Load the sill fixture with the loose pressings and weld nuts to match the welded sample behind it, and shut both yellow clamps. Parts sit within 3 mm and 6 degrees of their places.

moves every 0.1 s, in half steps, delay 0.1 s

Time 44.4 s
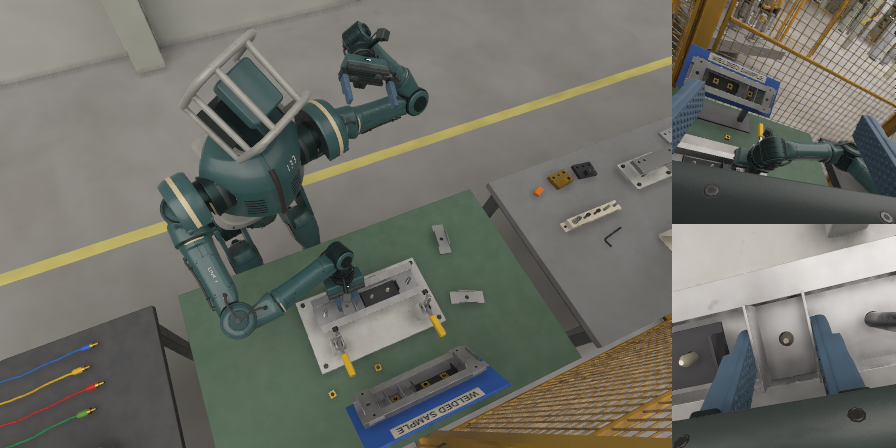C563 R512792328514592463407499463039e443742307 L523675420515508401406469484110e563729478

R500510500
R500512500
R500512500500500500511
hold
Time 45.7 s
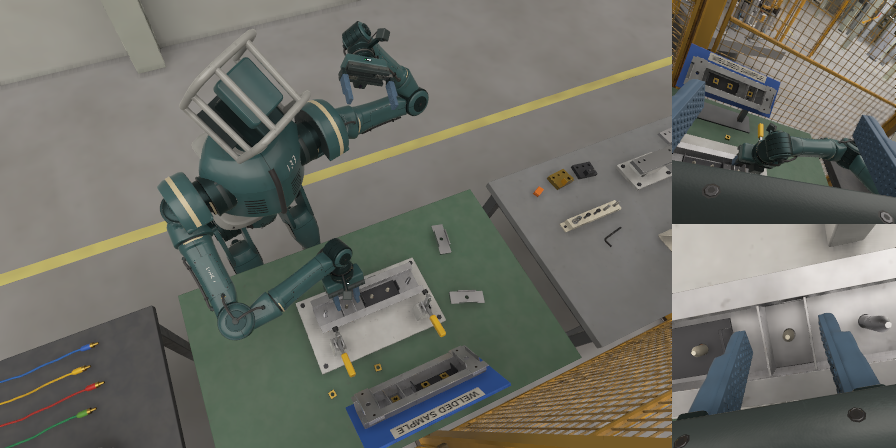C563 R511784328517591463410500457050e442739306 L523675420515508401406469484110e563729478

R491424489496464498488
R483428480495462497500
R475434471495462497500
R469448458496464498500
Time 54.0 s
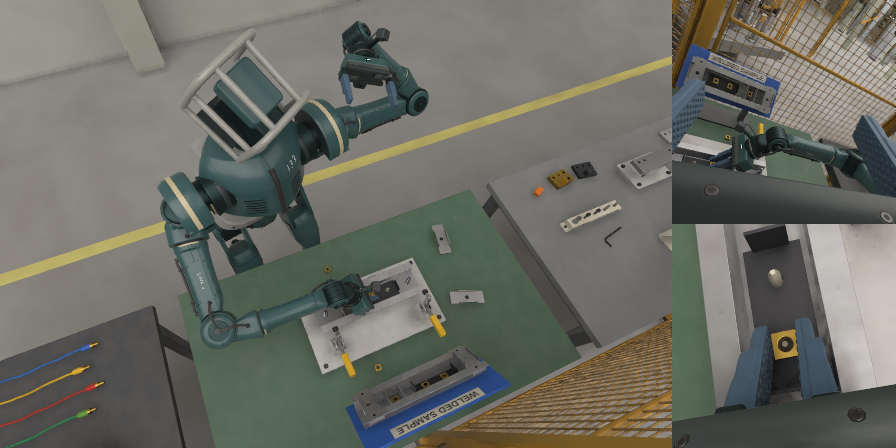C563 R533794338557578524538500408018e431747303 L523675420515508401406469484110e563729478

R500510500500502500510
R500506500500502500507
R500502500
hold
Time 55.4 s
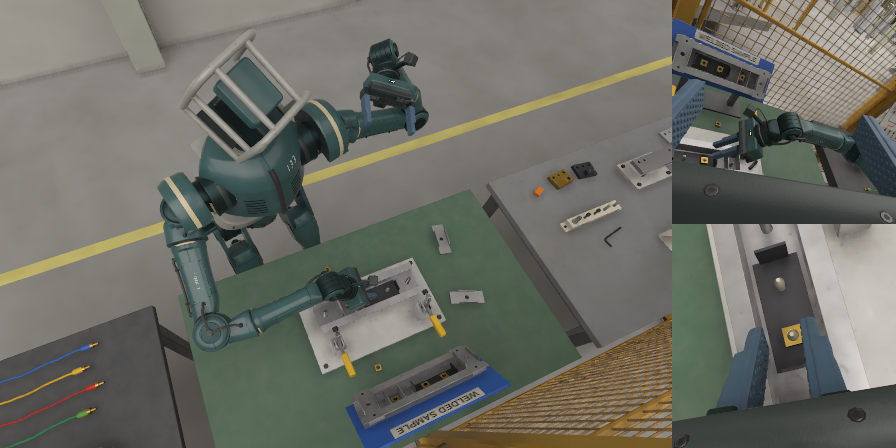C563 R529782337558579520532500405025e429742301 L533680405502515401407463492110e565738470

R453474485500520503500e462482483 L514524449510510502460e505518478
R424464472500530506500e435476476 L518542416515516503460
R411464457500534506500e424474478 L512552403516518500460
R412472449500536506500e420480483 L502556407516518497460
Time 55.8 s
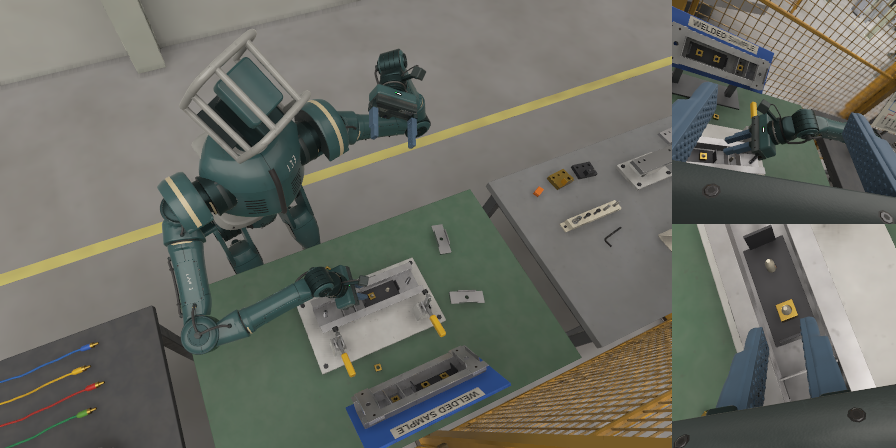C563 R520777335558581512520500402025e421738298 L535685396495521402407462497089e566741465

R414478439500536506500e420480489 L493562411519518494460
R418482434499534508500e424478494 L486566415519518492467
R421484425501534507500e423476499 L477570417519518489500
R427486420501536507500 L472572424518518487500
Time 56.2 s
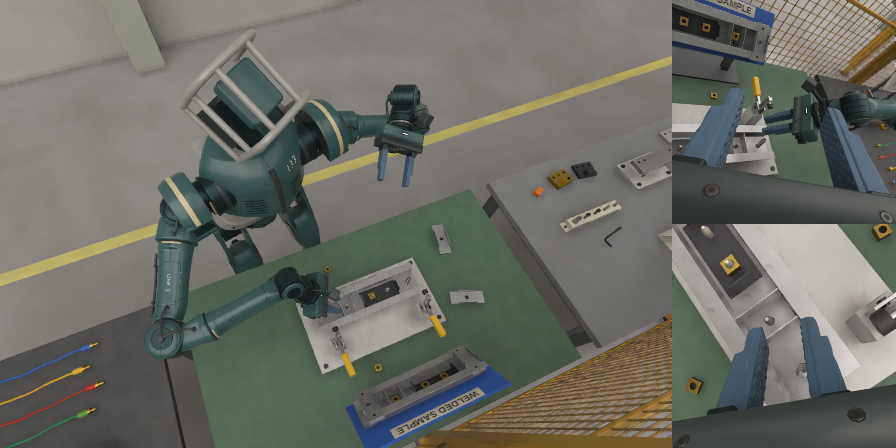C563 R501771322555583496493500400025e403733295 L534699376482535408406465505053e567740465

R430488418501536507500 L466576432520518486500
R433490415501534507500 L461584436521518485500
R438490411502534506500 L458586444520518483500
R441490408502534506500 L456590451519518482500
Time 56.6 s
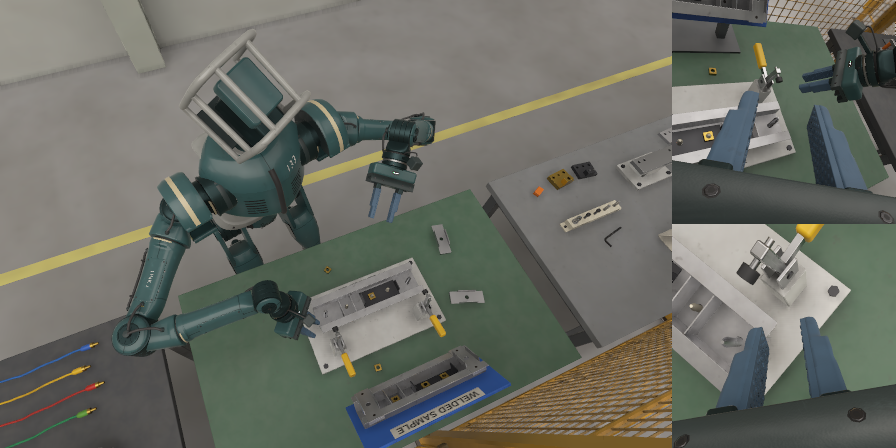C563 R486769305549586483467500405025e388729296 L527716360474550418404474514038e570739453

R444492409502534506500 L456592461520518480500
R444492409504534507500 L456598469522520479500
R445492407504536507500 L455602478522520479500
R447492409502534506500e480486507 L458602488520518480500
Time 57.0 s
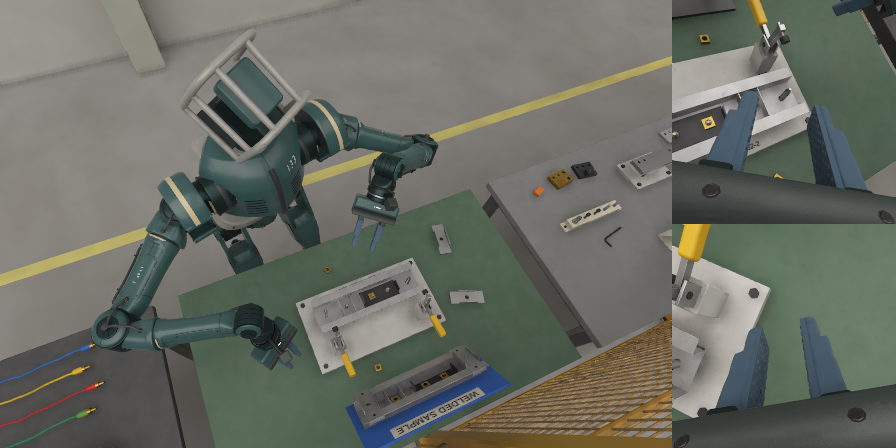C563 R473766285539588474444501417025e378727299 L517736351471566431404485525038e570744438

R447490409504534505500e484486506 L459604498522520479500
R447488419503532503500e488492505 L461604507522520479500
R457490440503524503500e490492503 L466604516520520480500
R469492461501514502500 L468604524521520482500
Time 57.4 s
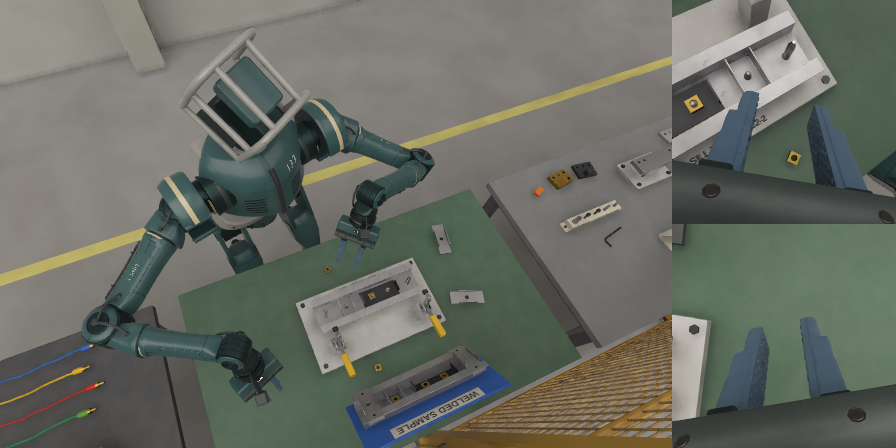C563 R461764265529590468425501434025e374725300 L508759350474580446407495538038e567750429

R485494482 L472602535523520481500
R495500494498502501500 L474600540521520482500
R500500500 L478598548521520485500
L480590548520516486500
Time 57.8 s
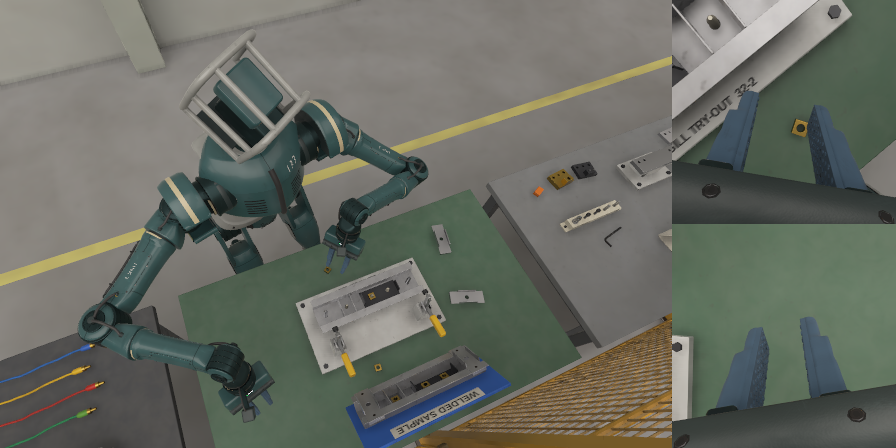C563 R457763260526591467421500439025e373724300 L501781357479591464414500551038e563757427

R501500502 L486570536515510490500
L491548521509506495500
L496524508
hold
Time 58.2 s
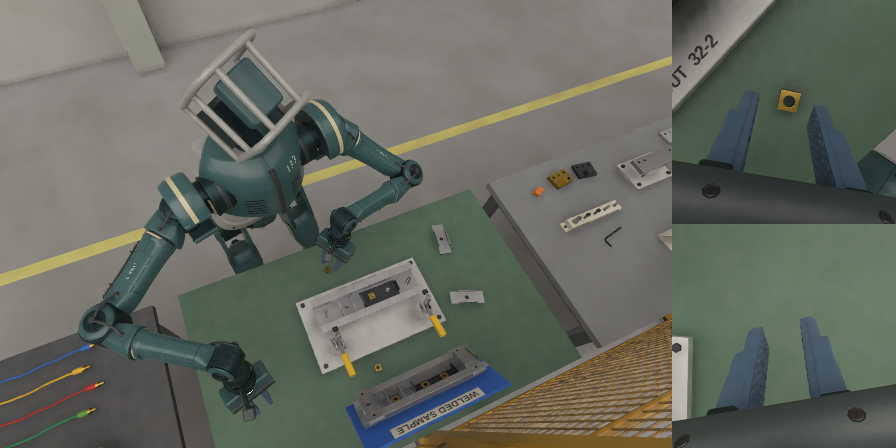C563 R457763260526591466421500439025e373724300 L498797365483596476419500559038e561762429

hold
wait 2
L497514500
L493528501
L493536501
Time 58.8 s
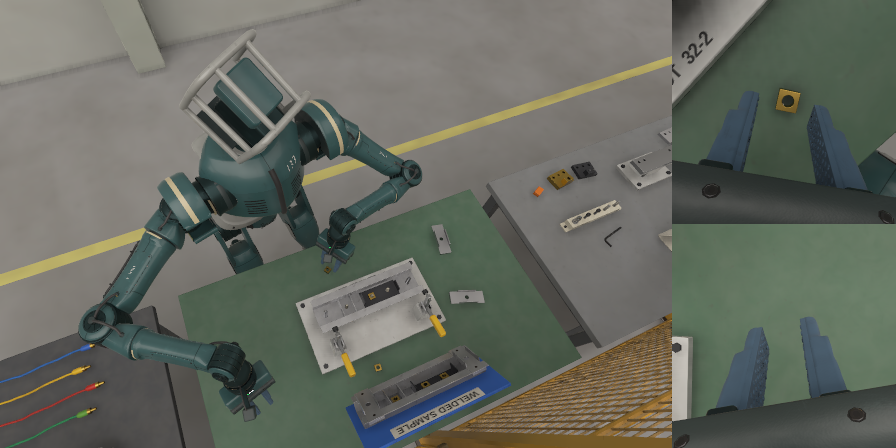C563 R457763260526591466421500439025e373724300 L498799365483596476419500559038e560762429

L494536500
L497532500
L497524500
L499512498
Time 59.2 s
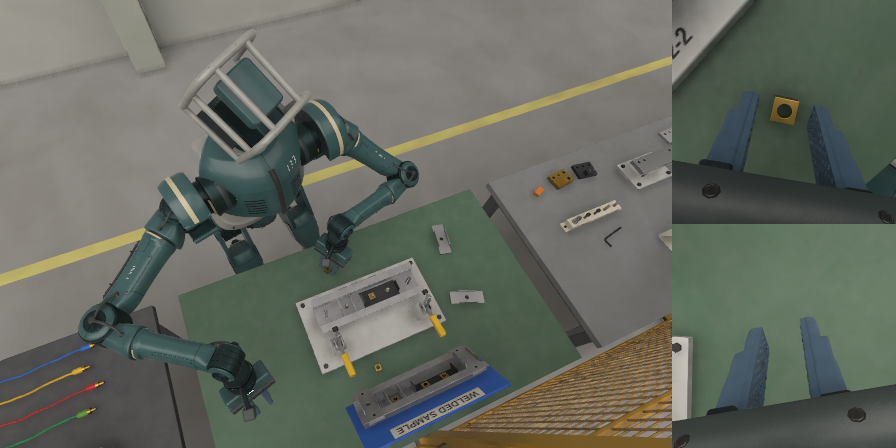C563 R457763260526591466421500439025e373724300 L496807365483596476419500559038e558765431

L500504500
hold
L500500500500500500462
hold
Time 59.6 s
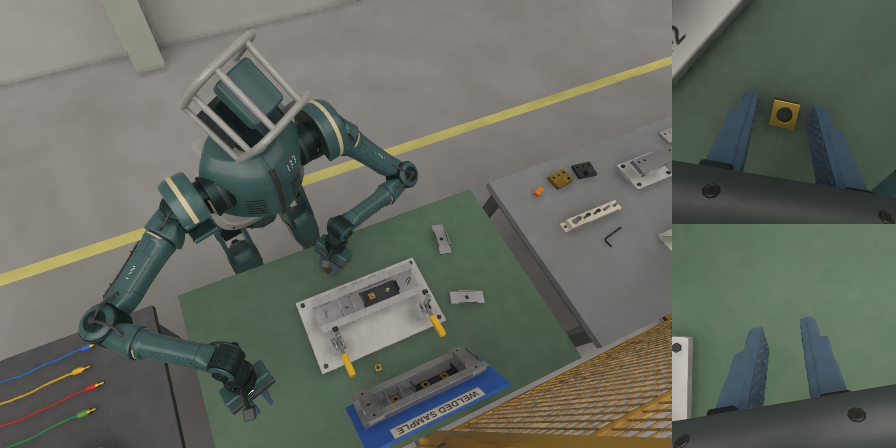C563 R457763260526591466421500439025e373724300 L496808365483596476419500559038e558766431

hold
hold
hold
hold
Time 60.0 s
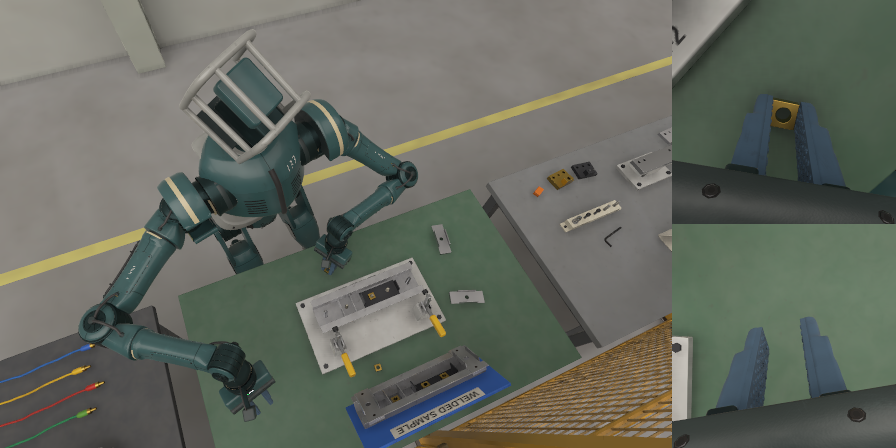C563 R457763260526591466421500439025e373724300 L496808365483596476419500559018e558766431

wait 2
L500478500500504500500
L500452497500508500500
L502426490500516500500
L507414481501524502500
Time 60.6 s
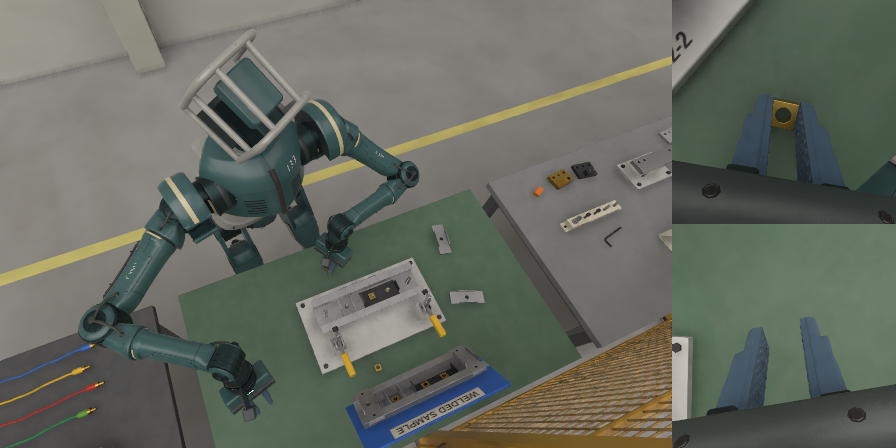C563 R457763260526591466421500439025e373724300 L496803365482596476421500561018e559764430

L519422458501530502500
L530440433502532499500
L534458416502532499500
L536476409500532500500
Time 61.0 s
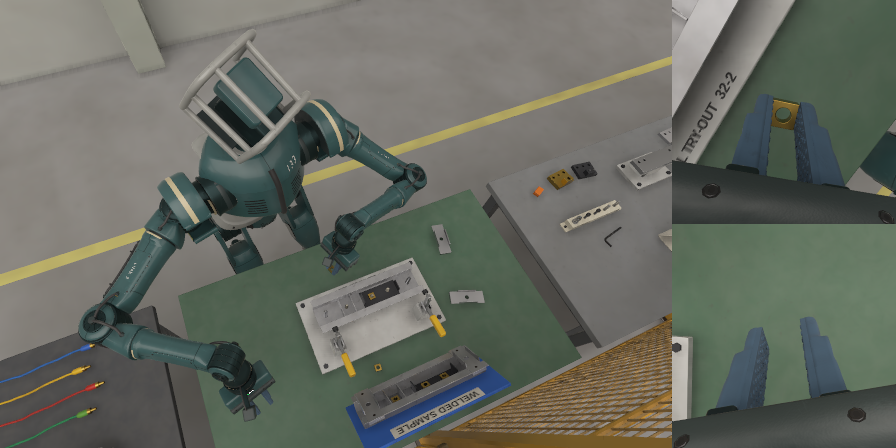C563 R457763260526591466421500439025e373724300 L500787356478596481436500576018e562755419

L537490408500530500500
L537500414500528500500
L528518437497524500500
L517530462497518500500
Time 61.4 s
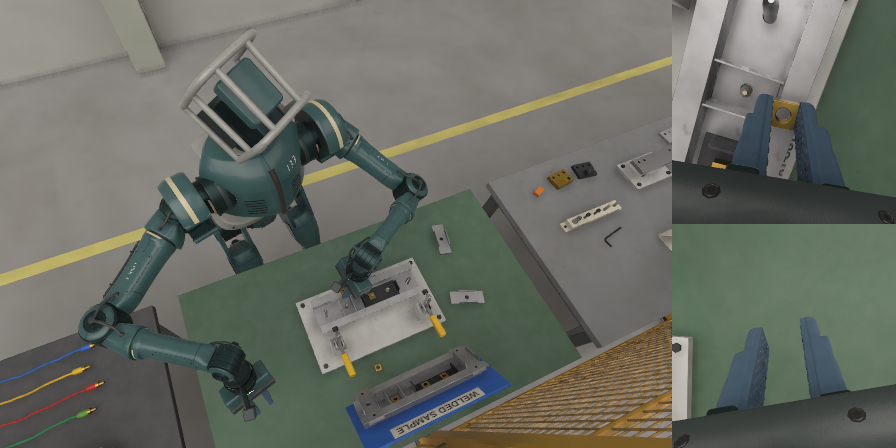C563 R457763260526591466421500439025e373724300 L508784336474596488455499589018e559750406

L509522482
L503508495
hold
hold
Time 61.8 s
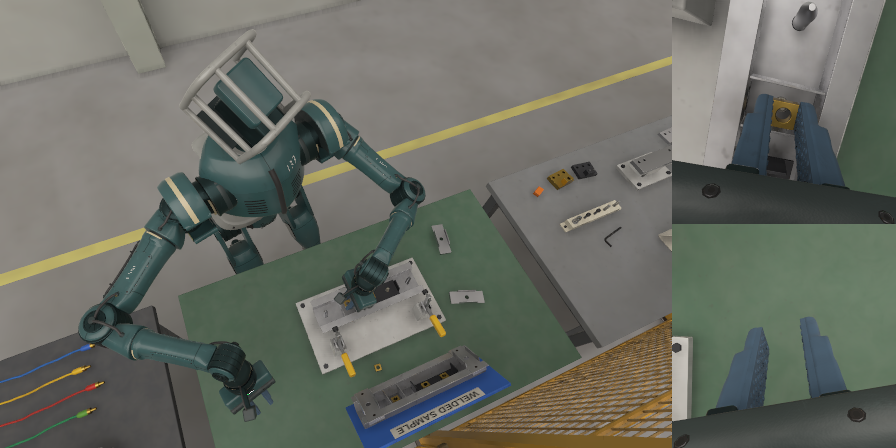C563 R457763260526591466421500439025e373724300 L510788331473596489462500593018e557751404

hold
L498504501
L498510501502502499500
L500512500
L499512498
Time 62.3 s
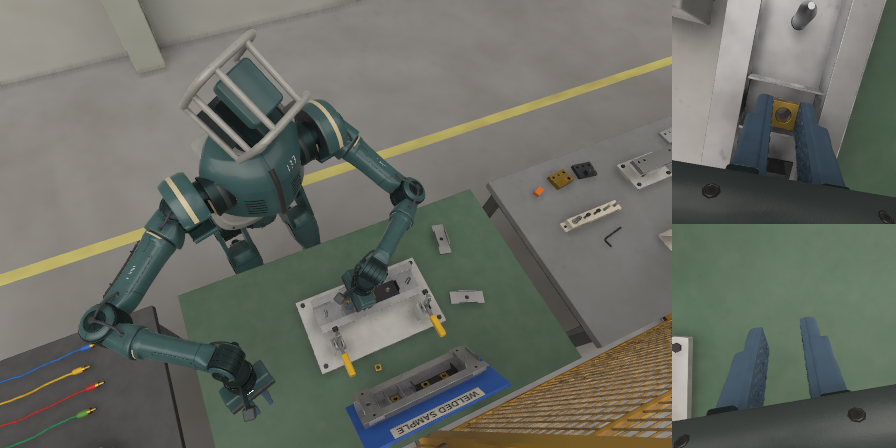C563 R457763260526591466421500439025e373724300 L510789331473596490463500593018e557751404

L498512501
L500512500
L500512500
L500512500
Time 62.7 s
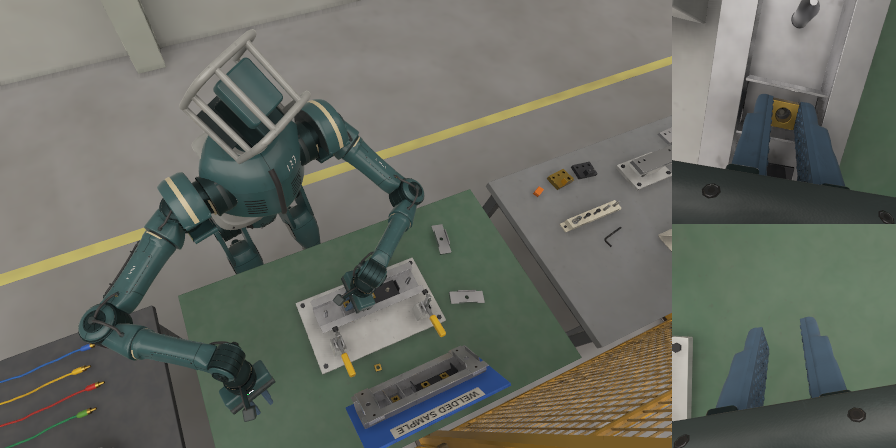C563 R457763260526591466421500439025e373724300 L510792331473596490463499593018e557752404

L500510500
L500510500
L500512500
L500512500
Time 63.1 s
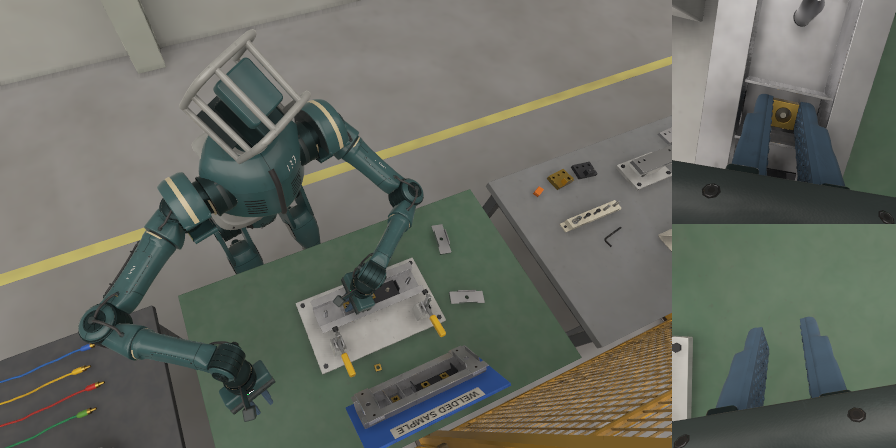C563 R457763260526591466421500439025e373724300 L510794331473596490463499593018e556753404

L500510500500500500510
L500506500500500500507
hold
hold
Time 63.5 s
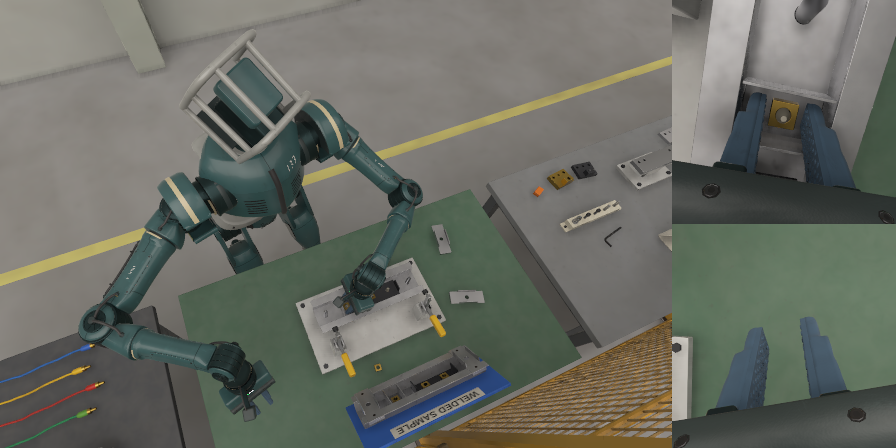C563 R457763260526591466421500439025e373724300 L510796331473596490463499593025e556754404

hold
hold
L500476500
L500454500500498500500
L502444496498490501500
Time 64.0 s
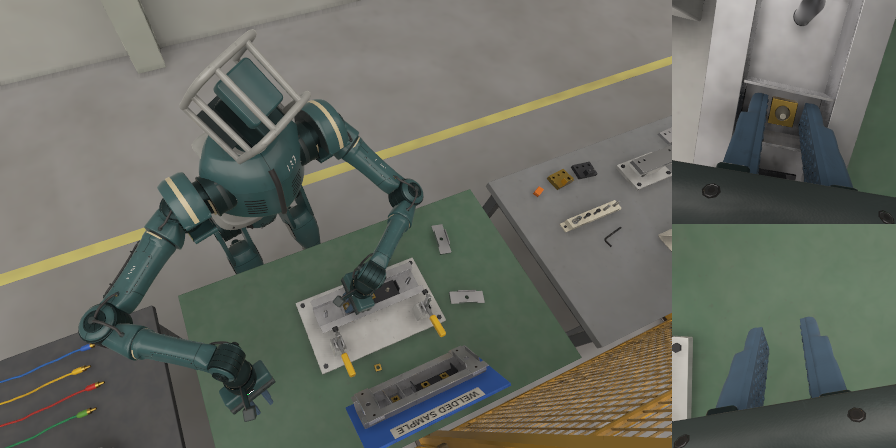C563 R457763260526591466421500439025e373724300 L510793331473596490463500593025e556753404

L504448492498480504513
L509460479498470504500
L514476467498464504500
L519492460497464505500
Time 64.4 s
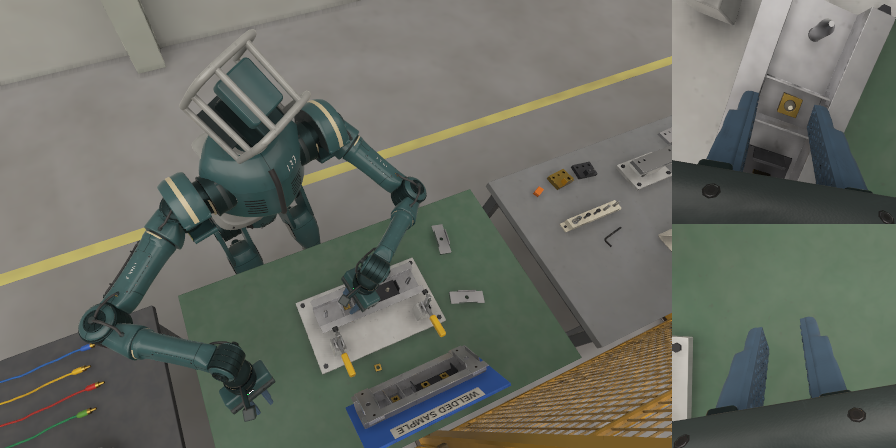C563 R457763260526591466421500439025e373724300 L512783328473595484447500585038e558749403

L523502457495464504500
L522508455495462504500
L521510456495462504500
L522512458494464502500
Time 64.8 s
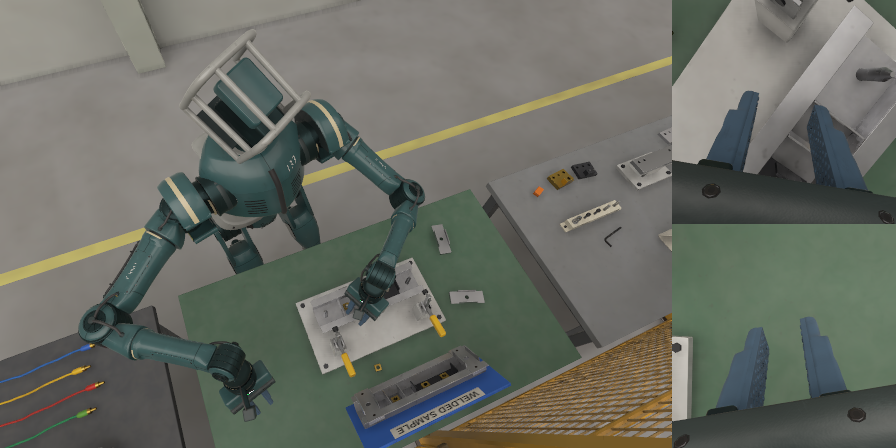C563 R457763260526591466421500439025e373724300 L516784318476594474426499567038e556749401

L522512458494464502500
L523510459494462502500
L523510459494462502500
L522512458494464502500
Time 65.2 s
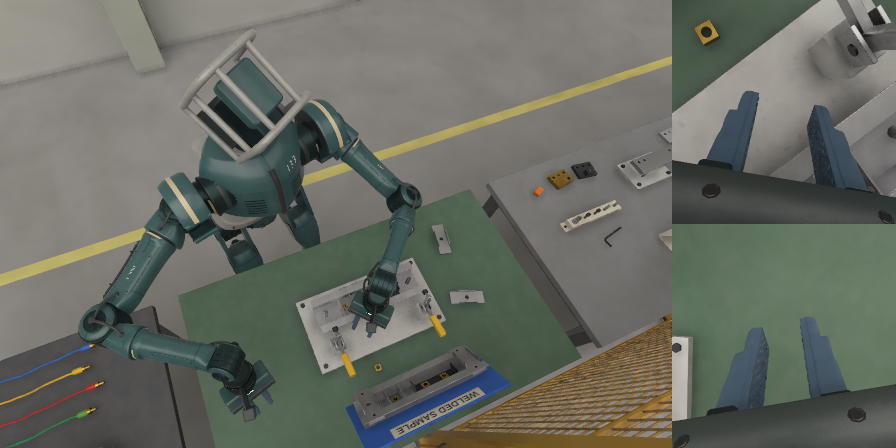C563 R457763260526591466421500439025e373724300 L521786309483592465410499543038e554750399

L525512458493464501500
L526512460493464501500
L525512461494464500500
L523514462494464500500
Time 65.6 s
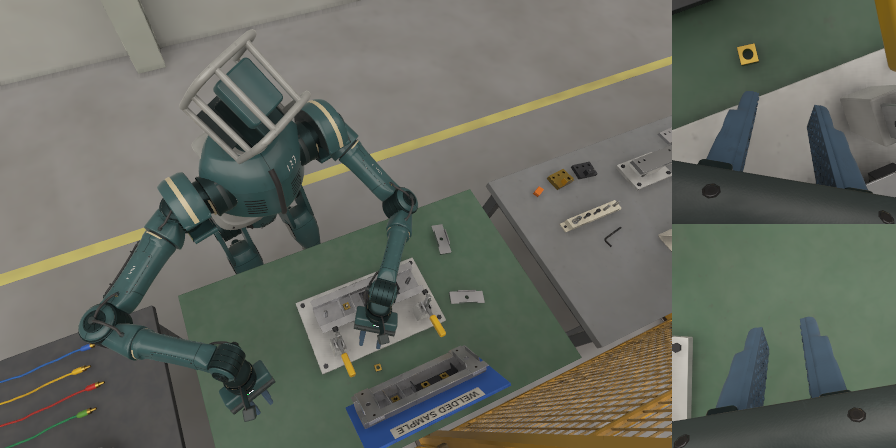C563 R457763260526591466421500439025e373724300 L527789300492590458401499517038e551751395

L526518462494462500500
L524524467494462500500
L520526470493464498500
L516528479493470498500
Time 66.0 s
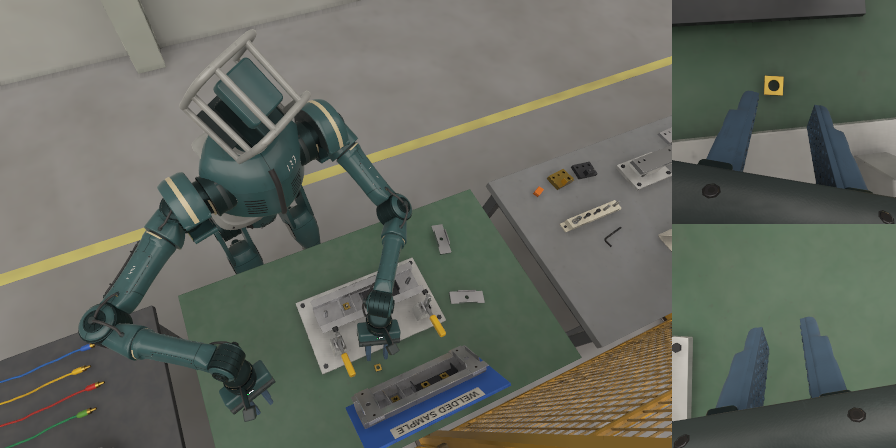C563 R457763260526591466421500439025e373724300 L532794292505589454401500488038e546752391

L510526487496478498500
L505516496
L502504499
hold
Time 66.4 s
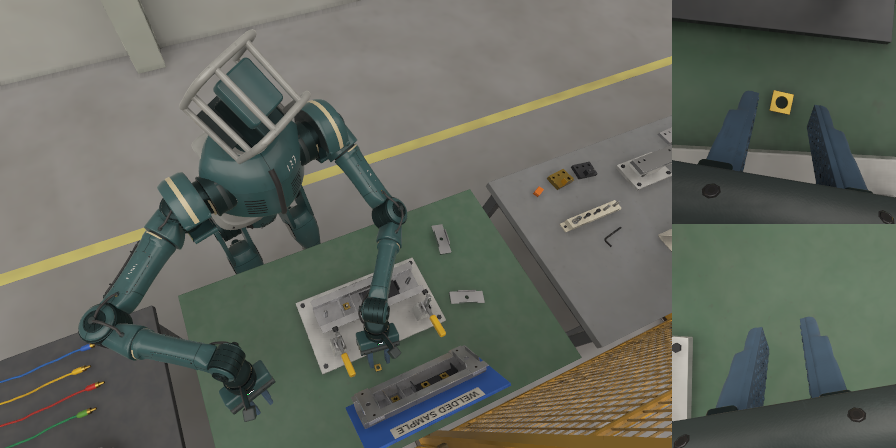C563 R457763260526591466421500439025e373724300 L533798290512588453403500475038e543754389

hold
L499514493498500501500
L500530487
L501540489
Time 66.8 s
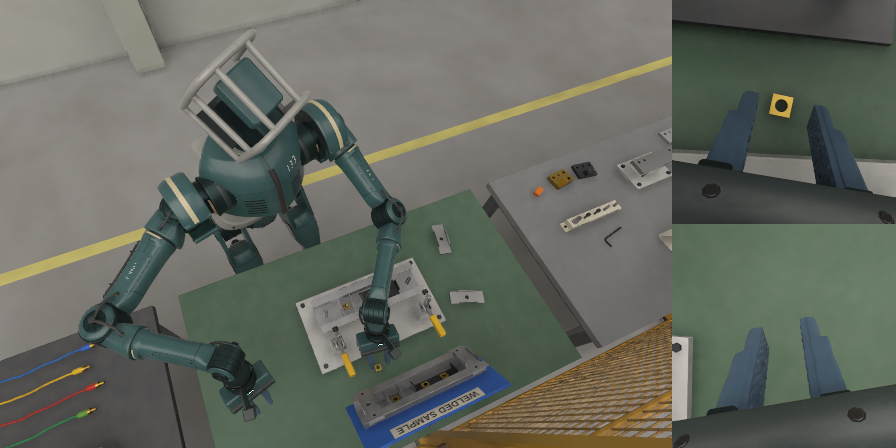C563 R457763260526591466421500439025e373724300 L533800289512587453403499475038e543754388

L499538493
L502532496
L502524496499502498500
L500514497
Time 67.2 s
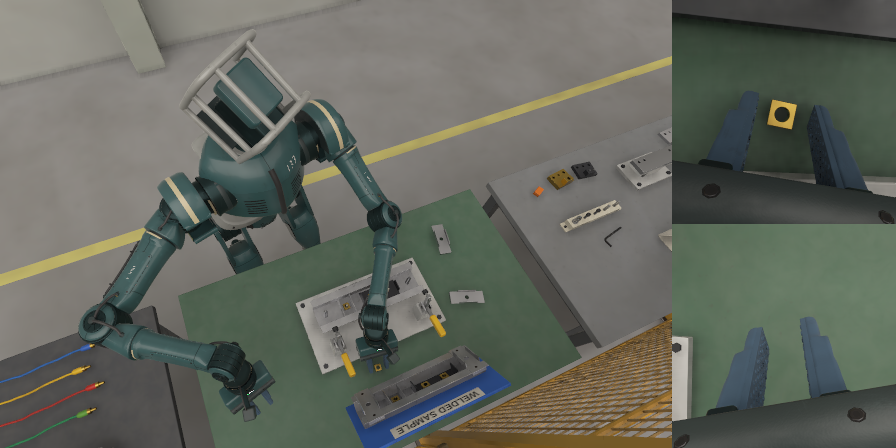C563 R457763260526591466421500439025e373724300 L534808287512587453403500475038e539757387

L499504498500500500500
hold
L500498500500500500462
L500500500
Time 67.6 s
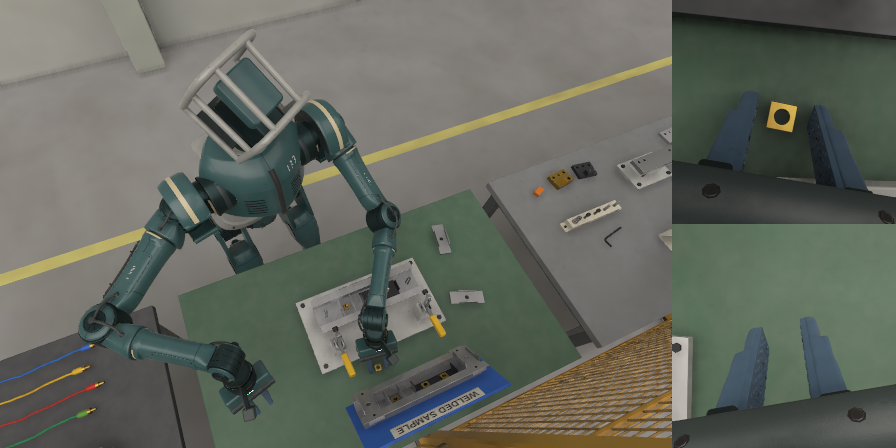C563 R457763260526591466421500439025e373724300 L534809287512587452403500476038e539757387

hold
hold
hold
hold
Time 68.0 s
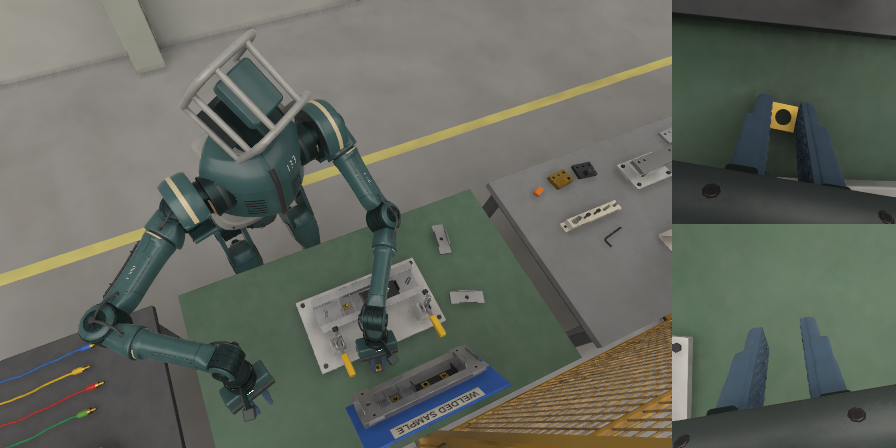C563 R457763260526591466421500439025e373724300 L534809287512587452403500476018e539757387

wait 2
L502478506
L504456515500498500500
L512442539500496500500
L519440565501494502500e550502552
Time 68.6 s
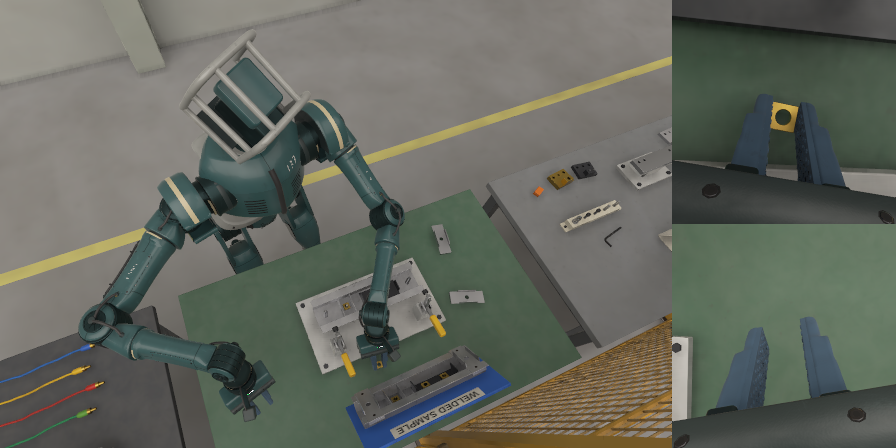C563 R457763260526591466421500439025e373724300 L534802289512587452403500475018e541756388

L520444583501494502500
L517448591501492502500
L513456593501492502500
L515460598503494500500
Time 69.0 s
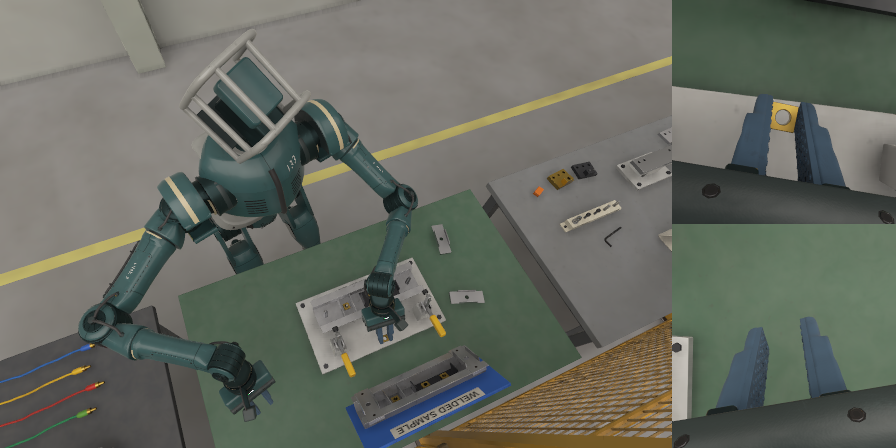C563 R457763260526591466421500439025e373724300 L538790307514587453405499470018e553756401

L514468601502494499500
L514474601500492500500
L514488603501492502500
L515502598503494500500
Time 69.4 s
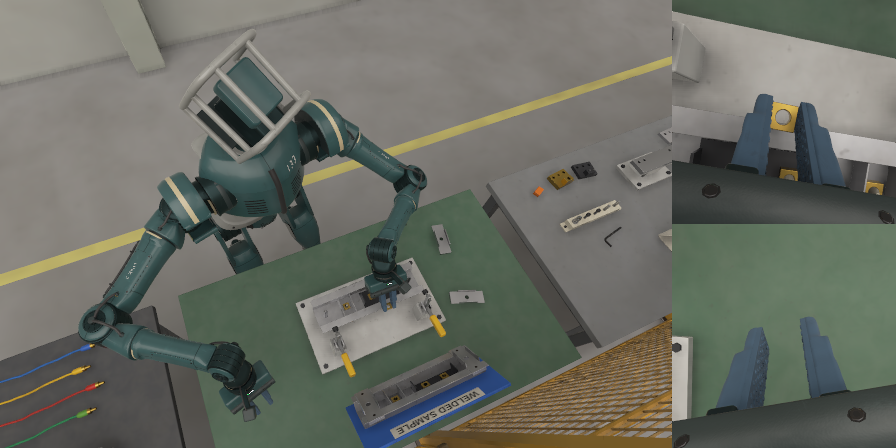C563 R457763260526591466421500439025e373724300 L542783329517587453406500465018e561755418

L511520575503496500500
L506530545501496502500
L502524521
L501510507
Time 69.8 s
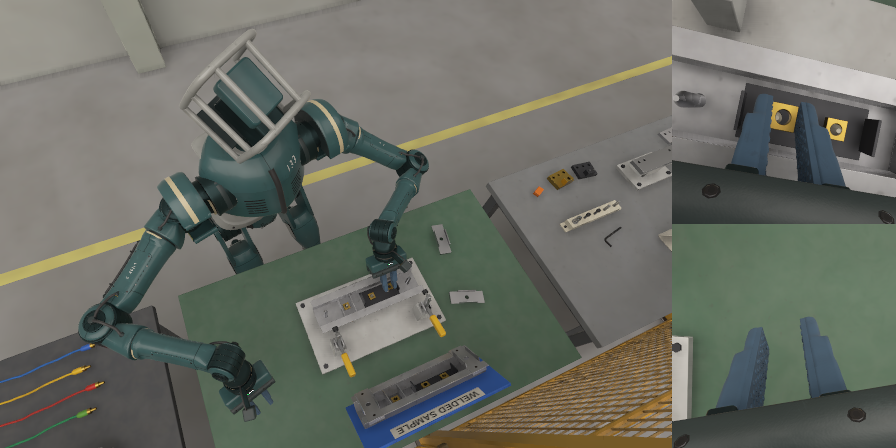C563 R457763260526591466421500439025e373724300 L543787343518588455407500462018e565756434

hold
hold
L502502499
L502506499500502500500
L502510499
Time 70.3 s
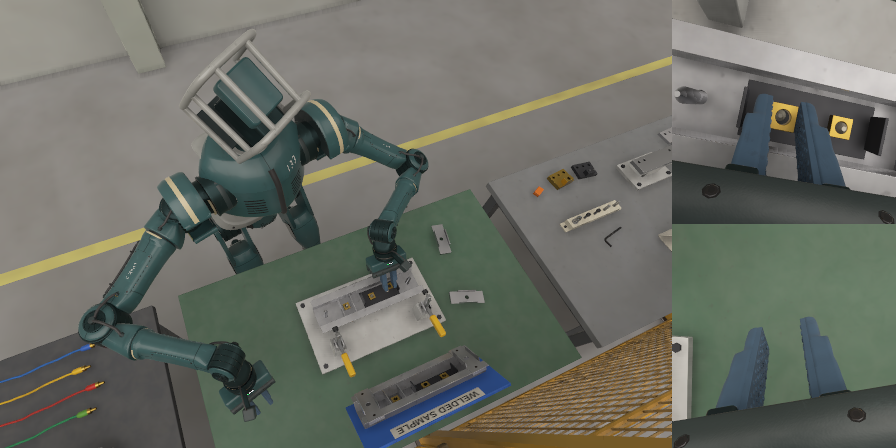C563 R457763260526591466421500439025e373724300 L544788343518588455407500462018e564756435

L502512499500502500500
L500512500
L500512500
L500512500
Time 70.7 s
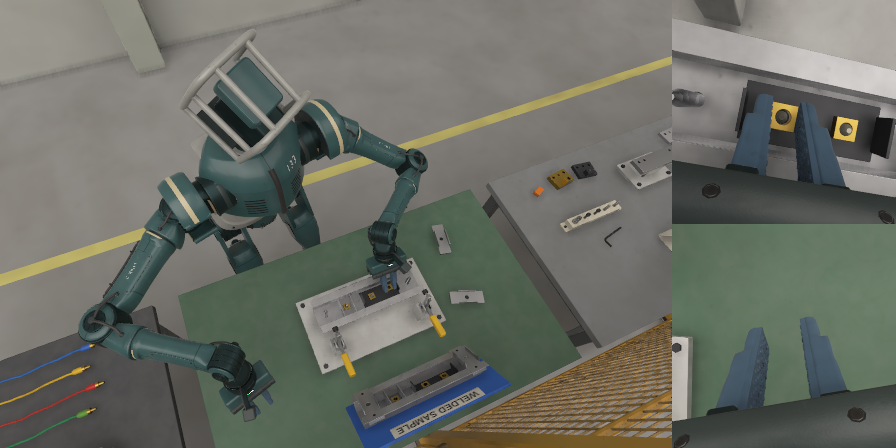C563 R457763260526591466421500439025e373724300 L544791343517588455407500464018e564757435

L500512500
L500510500
L500510500
L499512498
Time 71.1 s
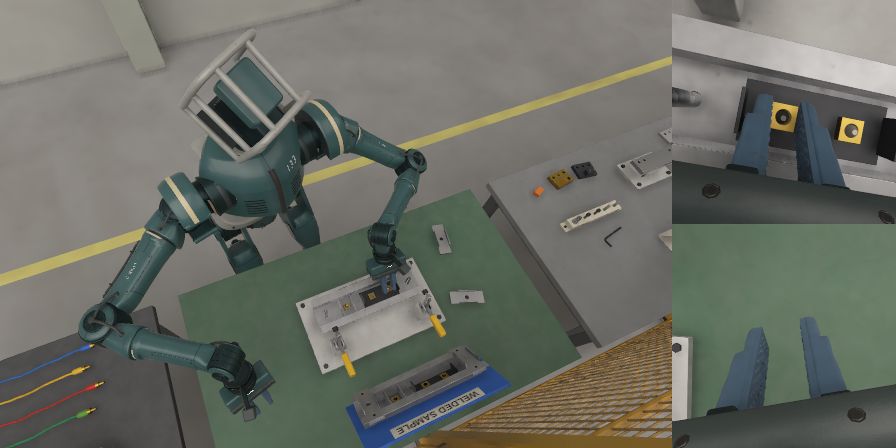C563 R457763260526591466421500439025e373724300 L544793343517588455407500464018e564758436

L500514500
L500512500500500500510
L500508500500500500507
hold
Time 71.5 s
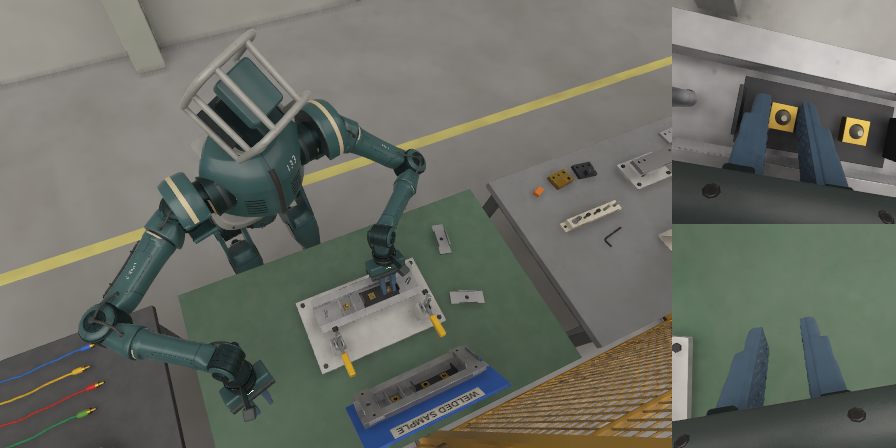C563 R457763260526591466421500439025e373724300 L544796343517588455407500464025e563758436

hold
hold
hold
L500478500
L502454499500498500500
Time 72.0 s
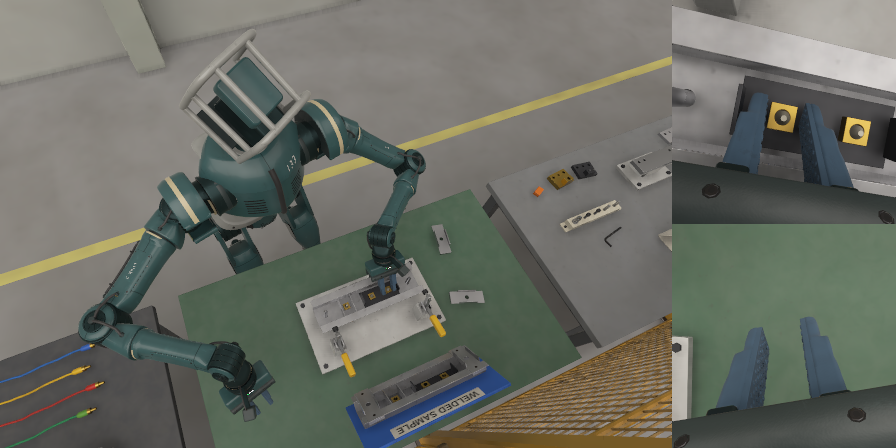C563 R457763260526591466421500439025e373724300 L544796343517588455407500464025e563759436

L504436502500492500500
L507430505500482500533
L523430512498472501500
L540438519500468500500
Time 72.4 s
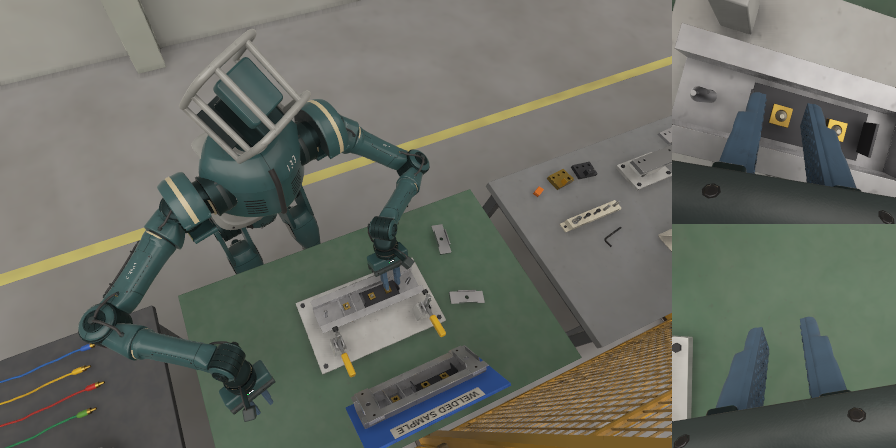C563 R457763260526591466421500439025e373724300 L545781344522587457411500455032e565755433

L559460523500466500500
L575482523500464500500
L582502520500464500500
L581514515500464500500
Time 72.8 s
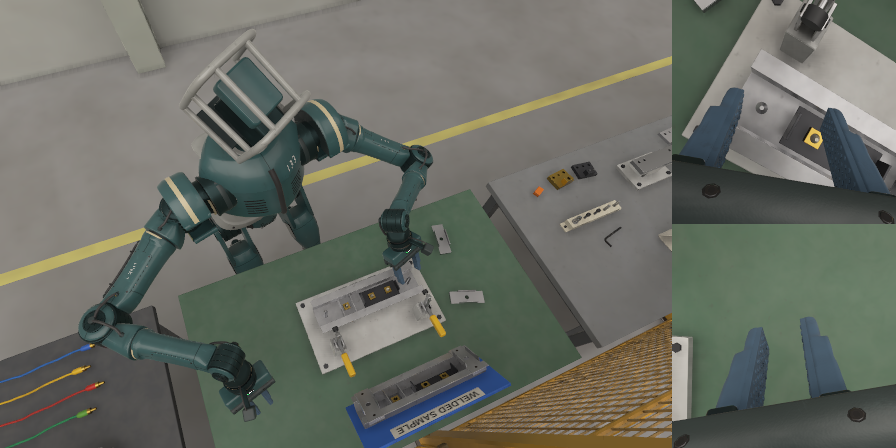C563 R457763260526591466421500439025e373724300 L559774348532587463426499433058e567751434

L580522511500464500500
L578524505500466497500
L578526499500466497500
L577528495500464500500
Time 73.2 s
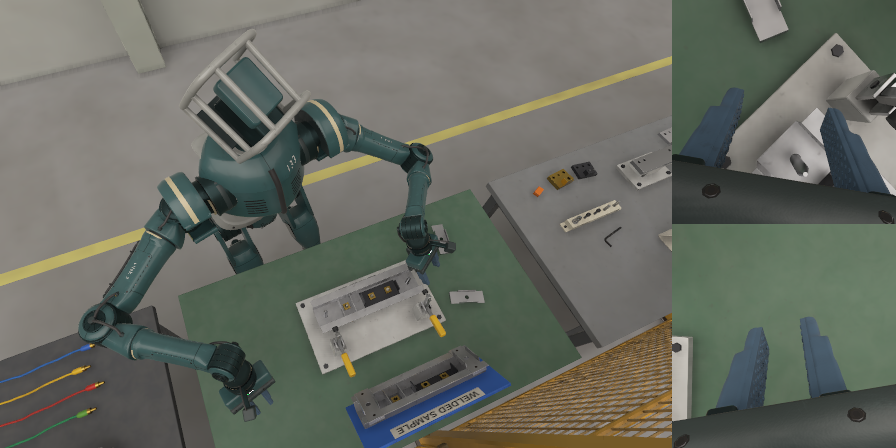C563 R457763260526591466421500439025e373724300 L577779350541587474446500416058e567751436

L573528491500464500500
L573528488499464498500
L571530482499464498500
L569532476499466498500
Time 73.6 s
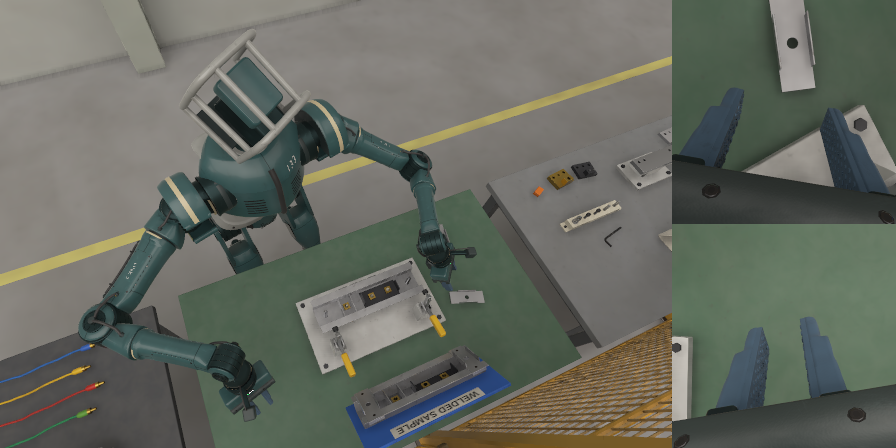C563 R457763260526591466421500439025e373724300 L593786348546588486471500404058e566752431

L565536471499466498500
L556540473500468500500e487490438
L541540481500474500500e491484450
L525532489499482498500e493492470
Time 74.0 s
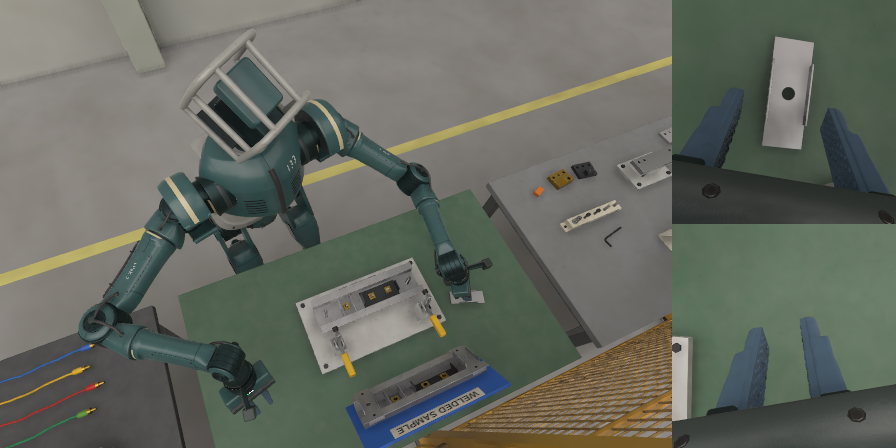C563 R457763260526591466421500439025e373724300 L607794343548588498496500400058e563752418

L512520495499490498500
hold
hold
hold
L502518496502502499500
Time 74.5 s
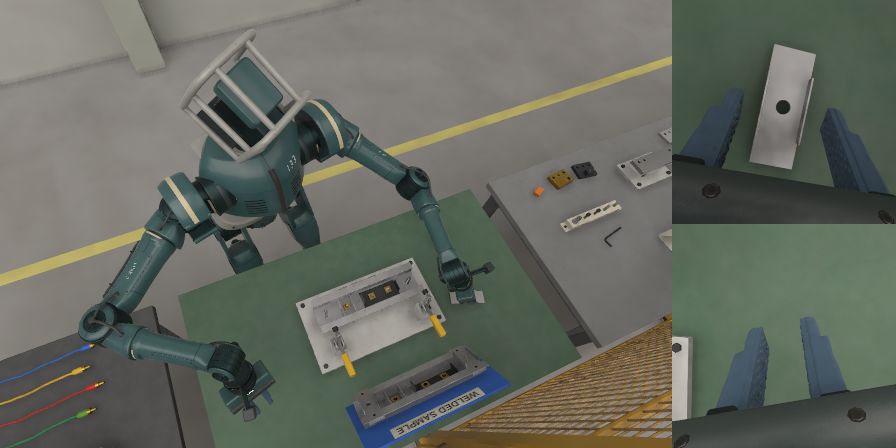C563 R457763260526591466421500439025e373724300 L609798342549587501503500400058e562751414

L506536492e495500491
L506540495500502500500e499496493
L506532498
L508528501
